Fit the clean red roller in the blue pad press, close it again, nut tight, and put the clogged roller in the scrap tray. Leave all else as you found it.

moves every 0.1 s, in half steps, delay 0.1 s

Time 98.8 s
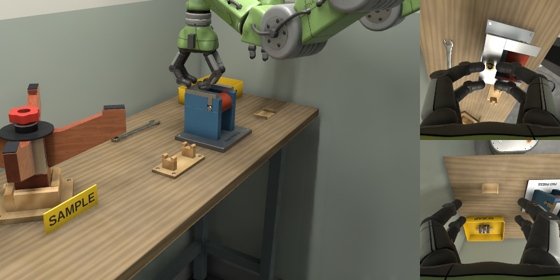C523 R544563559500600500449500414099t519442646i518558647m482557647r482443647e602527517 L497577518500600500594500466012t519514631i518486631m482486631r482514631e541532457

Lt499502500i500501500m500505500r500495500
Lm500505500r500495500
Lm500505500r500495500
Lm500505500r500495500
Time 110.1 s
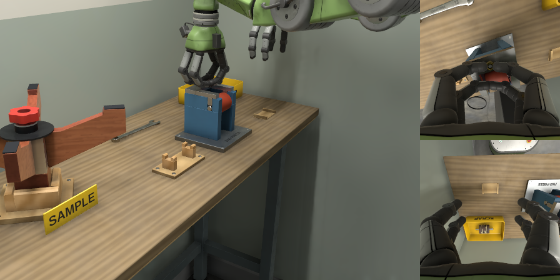C523 R544563559500600500449500414099t519442646i518558647m482557647r482443647e602528517 L501577519500600500577500564007t520512630i518488631m482496629r482506629e545519455

Lt499493496i499510495m500509495r500491495
L502502498500496500500t499500500i500500501m500501500r500499500
Lt500502500i500499500m500499500r500501500
L502502498498496500500t500503500i500498500m500499500r500502500
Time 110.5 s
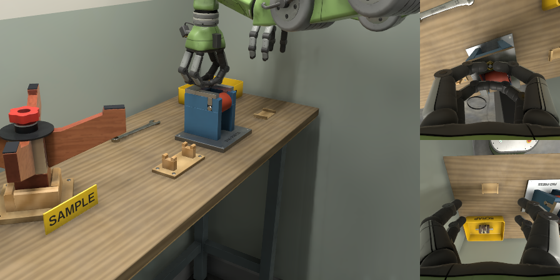C523 R544563559500600500449500414099t519442646i518558647m482557647r482443647e602528518 L501577519500600501576500564007t520512630i518488631m482494630r482507630e545519455

L504502498498490500500t500503500i500497500m500498499r500502499
L504500502500476500500t500506500i500494500m500493499r500506499
L506498505500440500500t499505500i500494499m500490500r500508500
L509498511500406500500t499502500i500497500r500507501
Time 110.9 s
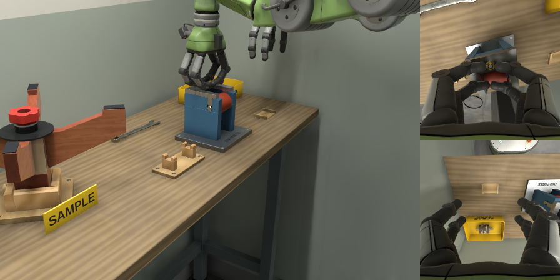C523 R544563559500600500449500414099t519442646i518558647m482557647r482443647e602528517 L502578519500600500566500575017t520517630i518484631m482490629r482511629e545520456

L507498515500390500500r500505501
L505498516500386500500i500501500
L499498516500386500500
L497498514500386502500r500501501
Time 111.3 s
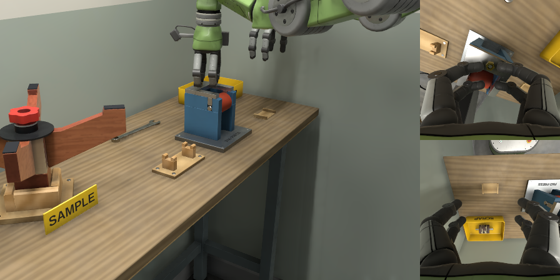C523 R544563559500600500449500414099t519442646i518558647m482557647r482443647e602528517 L503578523500600500491500600020t519518630i518482631m482484630r482517630e544522459

L493498513500386502500
L491500511502386500500
L487498509502386500500
L486498505500386500500
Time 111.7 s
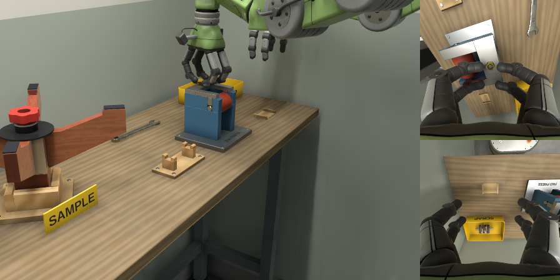C523 R544563559500600500449500414099t519442646i518558647m482557647r482443647e602528517 L501578526500600500419500558019t519518630i518482631m482483630r482517631e542524462

L484498501500386500500
L484498497500386500500
L486498495500386500500
L485498491500386500500
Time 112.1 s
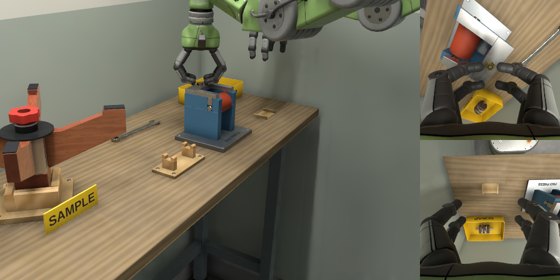C523 R544563559500600500449500414099t519442646i518558647m482557647r482443647e602528517 L497578527500600500403500476019t519518630i518482631m482483630r482517631e540525463

L487498487500386500500
L489500485500386500500
L492500483500386500500
L494498482500386500500
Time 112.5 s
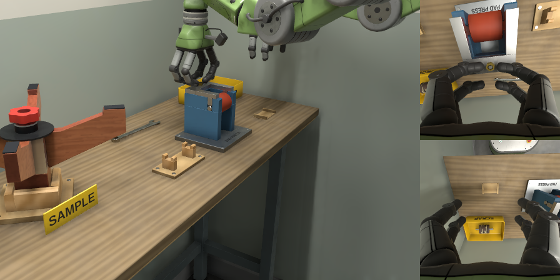C523 R544563559500600500449500414099t519442646i518558647m482557647r482443647e602528517 L494578524500600500455500411019t519518630i518482631m482483630r482517631e539528462

L500498482500386500500
L502498482500386500500
L506500481500386500500
L509498483500388500500
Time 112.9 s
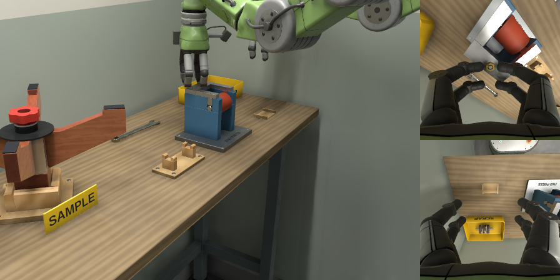C523 R544563559500600500449500414099t519442646i518558647m482557647r482443647e602528517 L494578521500600500538500407019t519518630i518482631m482483630r482517631e540531459

L513498485500386500500
L515500487500394500500
L511500493500434500500
L506498495500476500500
